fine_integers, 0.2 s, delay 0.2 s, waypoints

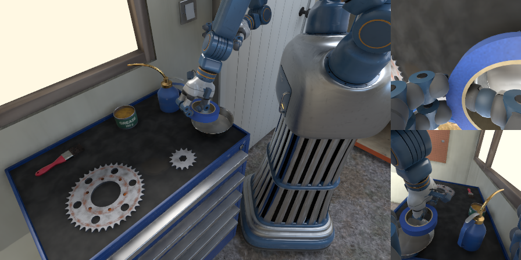R 413 -51 247, 69 72 -7, 72 -68 12, 115, tips 0 -72 116, 15 70 117, -15 70 117. L 517 175 104, 38 25 -89, -74 -49 -46, 11, tips 0 18 108, 15 -15 108, -15 -15 107. Camera 453 798 618, 7 -72 -70, -100 -4 -5
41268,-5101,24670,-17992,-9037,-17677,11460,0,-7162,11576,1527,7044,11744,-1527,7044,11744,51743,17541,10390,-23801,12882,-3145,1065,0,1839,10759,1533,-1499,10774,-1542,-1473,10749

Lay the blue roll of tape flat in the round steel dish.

41245,-5132,24657,-17992,-9035,-17681,11460,0,-7162,11576,1527,7043,11744,-1528,7044,11744,48066,16602,10161,-23164,14229,-3407,0,0,479,9617,1534,-515,10226,-1536,-578,10223
